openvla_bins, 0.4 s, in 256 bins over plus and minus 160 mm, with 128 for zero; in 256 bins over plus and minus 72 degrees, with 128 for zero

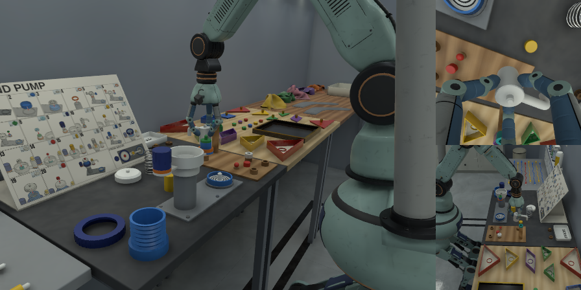R -39 -43 961, -3 95 32, -75 -24 62, 30, tips 0 -21 145, 20 11 146, -21 13 146. Base. Camera 376, 4 -95 -31

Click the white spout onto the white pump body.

132 110 57 126 187 147 62 128 128 128 128 128 128 128 128 128 128 128 128
